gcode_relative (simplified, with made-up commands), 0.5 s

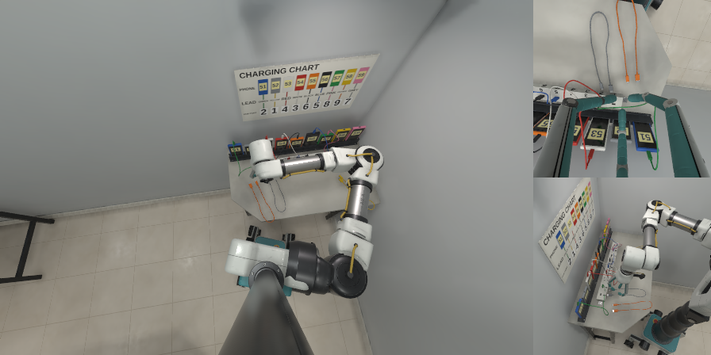R 400 117 186, 16 9 -98, 2 100 9, 25, tips 0 -19 199, 17 10 199, -16 10 200. Base. Camera 38 7 1079, 35 7 -93, 20 -98 0

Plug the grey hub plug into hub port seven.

G91 G1 X6.0 Y-28.7 Z-81.4 A5.2 B-9.7 C3.4 S25.7
